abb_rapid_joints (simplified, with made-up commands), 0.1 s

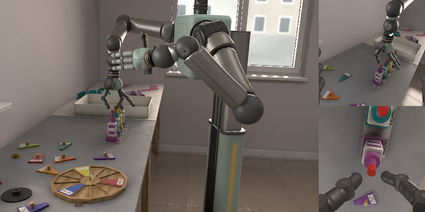R joints 102 41 -116 123 -69 -4 -11, 429 -183 192, 2 1 -100, -100 0 -2, 24, tips 0 -22 145, 23 102 129, 0 20 147, -23 102 129. L joints -16 47 47 136 -69 38 158, 378 225 462, 33 -93 -16, -94 -34 4, 126, tips 0 76 145, 23 -74 147, 0 -74 147, -23 -74 147. Torso joints 845. Base. Camera 518 1470 585, -19 -95 -23, -98 19 4
T_ROB_R: MoveAbsJ [101.6,40.7,-116.1,122.6,-69.0,-3.6,-10.6], v10, fine, tool0;
T_ROB_R: g_MoveTo 24.3;
T_ROB_R: Set_thumb [0.0,-22.1,145.0];
T_ROB_R: Set_index [23.0,102.5,129.4];
T_ROB_R: Set_middle [0.0,19.9,146.7];
T_ROB_R: Set_ring [-23.0,102.2,129.1];
T_ROB_L: MoveAbsJ [-15.7,46.8,46.8,136.2,-69.0,38.4,157.6], v10, fine, tool0;
T_ROB_L: g_MoveTo 126.1;
T_ROB_L: Set_thumb [0.0,75.7,144.9];
T_ROB_L: Set_index [23.0,-74.1,146.5];
T_ROB_L: Set_middle [0.0,-74.1,146.5];
T_ROB_L: Set_ring [-23.0,-74.1,146.5];
Set_torso [844.5];
Set_base [0.0,0.0,0.0];

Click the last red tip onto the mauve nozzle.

T_ROB_R: MoveAbsJ [104.2,41.9,-114.5,125.5,-70.7,-3.2,-8.7], v150, fine, tool0;
T_ROB_R: g_MoveTo 34.6;
T_ROB_R: Set_thumb [0.0,-28.1,145.1];
T_ROB_R: Set_index [23.0,102.4,130.0];
T_ROB_R: Set_middle [0.0,26.9,146.7];
T_ROB_R: Set_ring [-23.0,102.3,129.0];
T_ROB_L: MoveAbsJ [-15.8,46.7,47.0,136.3,-69.1,38.4,157.6], v10, fine, tool0;
Set_base [0.0,0.1,0.0];
